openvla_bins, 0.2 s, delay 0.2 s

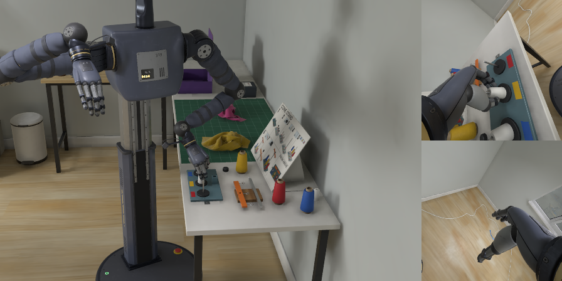R -355 -110 1502, -2 91 42, 47 38 -79, 96, tips 15 -12 123, 21 106 124, 4 106 125, -13 107 122, -28 104 102. L -43 153 2185, 26 81 53, -44 -39 81, 23, tips 15 -26 124, 24 -65 126, 6 -65 125, -10 -42 56, -22 -42 51. Base. Camera 1903, 2 -91 -42

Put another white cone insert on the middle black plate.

128 128 128 128 128 128 255 128 128 128 128 128 128 128 128 128 128 128 128 128 128 128 128 112 121 128 128 128 101 128 131 128 128 125 128 128 125 128 128 130 130 127 128 131 128 128 128
